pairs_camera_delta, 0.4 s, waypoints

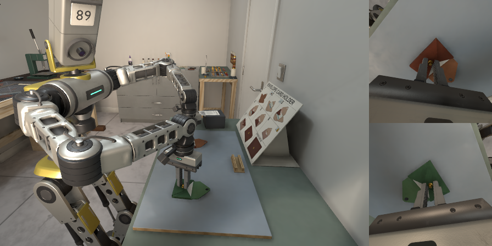R -5 200 718, 0 93 38, -88 -18 45, 15. L 19 76 1023, -1 93 38, 83 -21 52, 15. Base. Camera 494, 0 -93 -38

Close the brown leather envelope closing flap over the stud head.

R: position x=+0 y=-18 z=-5 rotation rx=+0.1 ry=-24.7 rz=-10.1 | L: position x=+1 y=-14 z=-6 rotation rx=+0.0 ry=-16.8 rz=-6.9 | base forward=+0 left=+0 turn_left=+0.0
